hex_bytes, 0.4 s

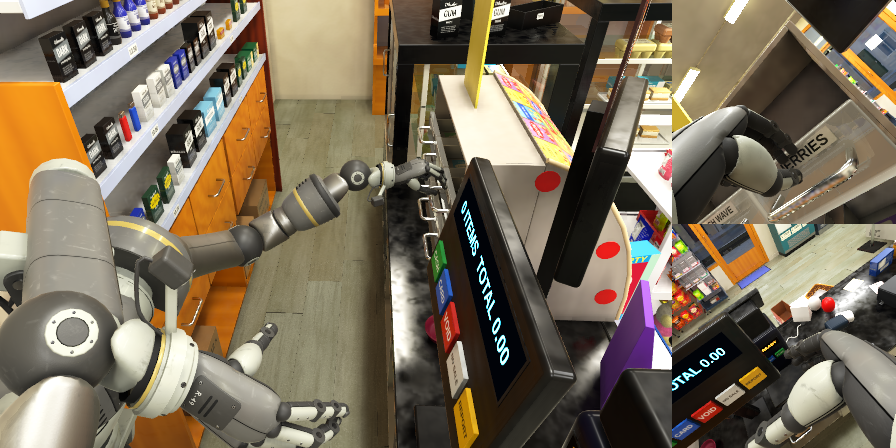R -40 369 272, 47 52 71, 64 35 -68, 81, tips 13 -10 103, 18 89 104, 3 90 105, -11 90 102, -24 88 86. L 228 615 967, 74 67 7, -66 75 -7, 14, tips 13 -28 105, 21 -55 106, 5 -55 107, -8 -34 55, -18 -33 50. Camera 1755, -1 59 80, 100 2 0

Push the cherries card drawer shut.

8008008008008008000008008008008008008008008008008008008008008008007BB9384D263680580B8C67FF8778027F07EF7F27FD7CE7F3800800800800800800
